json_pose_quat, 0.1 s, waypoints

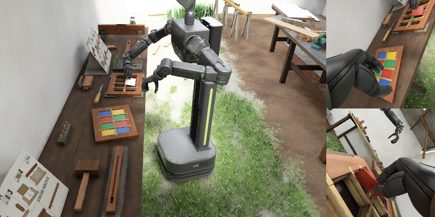R 427 -205 61, 27 56 -78, -12 82 55, 0, tips 13 33 104, 17 47 105, 4 45 105, -10 43 102, -23 42 91. L 397 357 268, 0 0 -100, -70 72 0, 39, tips 13 -14 105, 17 -65 106, 3 -65 105, -11 -66 102, -23 -68 92. Base. Camera 747 1710 1076, -25 -79 -55, -96 28 2
{"right": {"position": [0.427, -0.205, 0.061], "rotation": [0.146, -0.017, 0.944, 0.296], "gripper": 0.000, "thumb": [0.013, 0.033, 0.104], "index": [0.017, 0.047, 0.105], "middle": [0.004, 0.045, 0.105], "ring": [-0.010, 0.043, 0.102], "little": [-0.023, 0.042, 0.091]}, "left": {"position": [0.397, 0.357, 0.268], "rotation": [0.000, 0.376, -0.926, 0.002], "gripper": 0.039, "thumb": [0.013, -0.014, 0.105], "index": [0.017, -0.065, 0.106], "middle": [0.003, -0.065, 0.105], "ring": [-0.011, -0.066, 0.102], "little": [-0.023, -0.068, 0.092]}, "base": [0.000, 0.000, 0.000]}

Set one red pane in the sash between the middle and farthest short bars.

{"right": {"position": [0.424, -0.215, 0.097], "rotation": [0.147, -0.013, 0.944, 0.295], "thumb": [0.013, 0.043, 0.101], "index": [0.018, 0.043, 0.104], "middle": [0.004, 0.042, 0.104], "ring": [-0.010, 0.041, 0.102]}, "left": {"position": [0.398, 0.357, 0.267], "ring": [-0.010, -0.066, 0.102]}}
